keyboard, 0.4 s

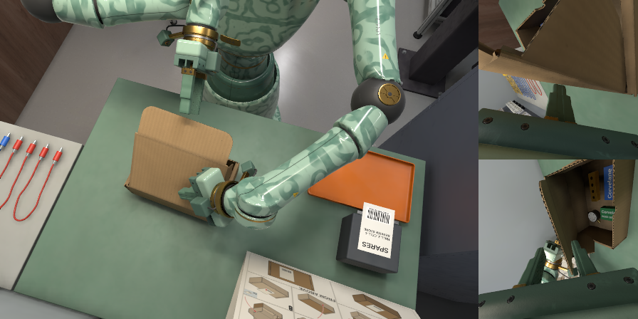R -68 572 318, -14 49 -86, 25 86 45, 44. L -80 685 169, -67 70 24, 37 60 -71, 0. Base. Camera 1591, 5 94 34, 100 -6 0

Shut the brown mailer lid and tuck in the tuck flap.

R> d3 r7 s6 i4 e12 l10
